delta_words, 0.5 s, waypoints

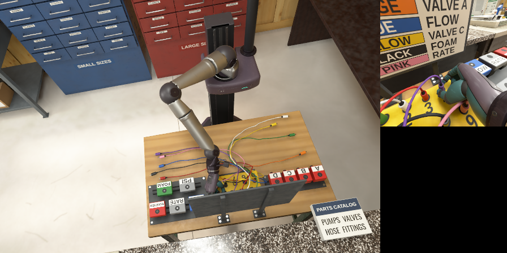R 6 1330 359, 48 76 -44, -61 -8 -79, 6, tips 17 33 124, 16 62 126, 7 45 63, -10 43 56, -22 42 51. Base. Camera 1408, -10 86 50, 99 12 0

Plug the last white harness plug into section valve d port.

R up 3 away 1 tipaway 0 open 8t498494500i499505499m500499508r500496508l501496506 B500500500
